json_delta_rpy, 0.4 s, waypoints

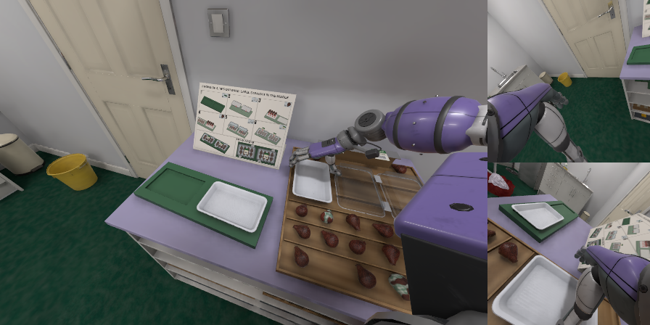R 374 -494 853, 1 0 -100, 78 62 0, 96, tips 15 -34 109, 21 127 109, 4 128 111, -13 128 107. L 349 471 1114, 0 0 -100, -100 0 0, 96, tips 15 12 123, 21 -106 124, 4 -106 125, -13 -107 122. Base. Head -34 42. Camera 165 -47 1284, 61 -42 -67, -56 -83 0

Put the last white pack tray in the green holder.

{"right": {"position": {"x": -1.3, "y": -5.5, "z": -37.5}, "rotation": {"roll": 0.0, "pitch": 0.1, "yaw": 0.0}, "thumb": {"thumb_x": -0.2, "thumb_y": -0.5, "thumb_z": -0.8}, "middle": {"middle_x": 0.1, "middle_y": -0.5, "middle_z": 0.6}}, "left": {"position": {"x": 0.2, "y": -0.5, "z": 0.1}}, "base": {"forward": 0.0, "left": -0.1, "turn_left": 0.0}, "head": {"pan": 0.1, "tilt": 0.0}}
